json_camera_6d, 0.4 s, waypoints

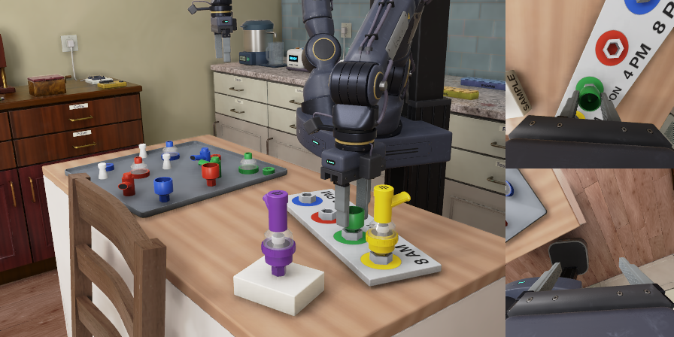R -93 -351 1732, 3 95 30, -25 -28 92, 110. L 170 80 942, 3 95 30, 77 -21 60, 39. Base. Camera 421, -3 -95 -30
{"right": {"position": [-0.093, -0.351, 1.732], "rotation": [-0.967, 0.105, -0.234, -0.255, -0.285, 0.924], "gripper": 0.110}, "left": {"position": [0.170, 0.080, 0.942], "rotation": [-0.640, -0.215, 0.737, 0.768, -0.213, 0.605], "gripper": 0.039}, "base": [0.000, 0.000, 0.000]}

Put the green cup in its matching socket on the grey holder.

{"right": {"position": [-0.093, -0.351, 1.732], "rotation": [-0.967, 0.105, -0.234, -0.255, -0.284, 0.924], "gripper": 0.110}, "left": {"position": [0.169, 0.081, 0.942], "rotation": [-0.660, -0.209, 0.721, 0.750, -0.220, 0.623], "gripper": 0.035}, "base": [0.000, 0.000, 0.000]}
